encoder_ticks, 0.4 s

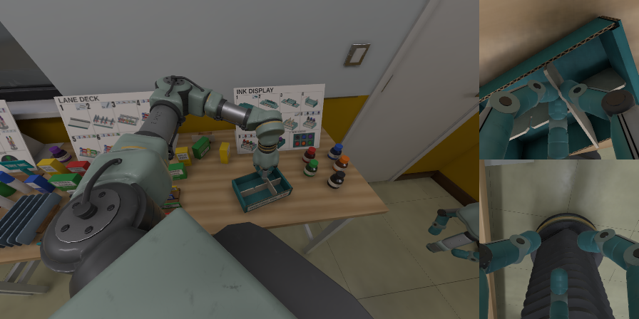R joints 97 49 -95 106 -120 108 -4, 483 -252 989, 0 0 -100, -90 -44 0, 40, tips 0 -28 147, 24 14 146, -24 14 147. L joints 92 49 -104 116 -123 90 14, 448 222 899, 4 -3 -100, 88 -47 5, 0, tips 0 9 147, 6 -4 146, -5 -4 146. Torso joints 373. Base. Head 39 47. Camera 88 51 1407, 52 43 -73, 64 -77 0
3157,2601,968,3257,684,3278,2008,40,0,-28,147,24,14,146,-24,14,147,3089,2600,865,3372,647,3068,2211,0,0,9,147,6,-4,146,-5,-4,146,373,0,0,2048,2497,2583

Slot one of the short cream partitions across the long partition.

3157,2601,968,3257,684,3278,2008,40,0,-28,147,24,14,147,-24,14,147,3071,2601,866,3369,634,3054,2234,2,0,-4,140,-9,5,136,10,6,135,373,0,0,2048,2496,2583
